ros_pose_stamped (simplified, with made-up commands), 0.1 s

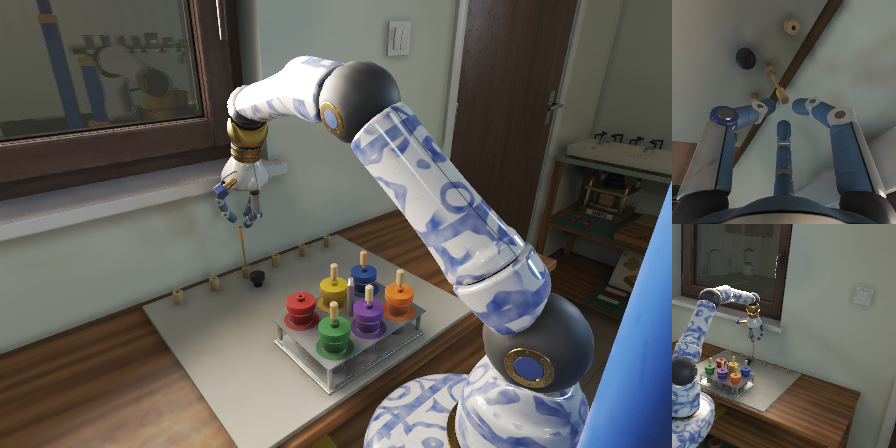R 683 36 163, 27 1 -96, 96 2 27, 23, tips 0 -20 147, 17 10 146, -17 10 147. Base. Camera -76 410 522, 69 -59 -42, -65 -76 0
pose: {position: {x: 0.6826, y: 0.0359, z: 0.1633}, orientation: {x: 0.692, y: 0.708, z: 0.099, w: 0.097}}
gripper: {position: 0.0232}
thumb: {thumb_x: 0.0000, thumb_y: -0.0197, thumb_z: 0.1466}
index: {index_x: 0.0169, index_y: 0.0099, index_z: 0.1463}
middle: {middle_x: -0.0170, middle_y: 0.0096, middle_z: 0.1466}
base: {forward: 0.0000, left: 0.0000, turn_left: 0.000}

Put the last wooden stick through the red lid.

pose: {position: {x: 0.6836, y: 0.0386, z: 0.1508}, orientation: {x: 0.692, y: 0.708, z: 0.099, w: 0.097}}
gripper: {position: 0.0175}
thumb: {thumb_x: 0.0000, thumb_y: -0.0157, thumb_z: 0.1466}
index: {index_x: 0.0139, index_y: 0.0084, index_z: 0.1463}
middle: {middle_x: -0.0130, middle_y: 0.0081, middle_z: 0.1466}
